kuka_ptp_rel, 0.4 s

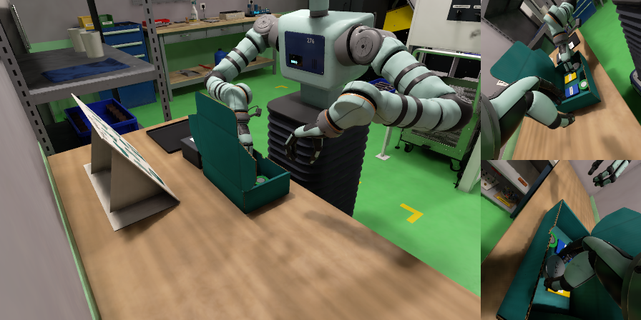R joints 60 20 -61 97 64 -76 31, 443 89 857, 13 -6 -99, 37 93 -1, 41, tips 13 10 104, 17 64 105, 3 63 105. L joints 20 68 -2 106 129 -91 -19, 432 328 965, 3 -8 -100, -37 93 -9, 30, tips 12 -18 104, 18 -60 105, 3 -60 105. Torso joints 251. Base. Camera 926 765 1355, -49 -70 -52, -81 59 -4

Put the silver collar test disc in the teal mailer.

R: PTP_REL {A1 -3.06, A2 -1.53, A3 -1.91, A4 -3.38, A5 -4.66, A6 4.59, A7 -2.60}
R: GRIP(25.9)
L: PTP_REL {A1 -0.01, A2 -0.03, A3 0.01, A4 -0.10, A5 0.04, A6 -0.04, A7 -0.08}
L: GRIP(29.9)
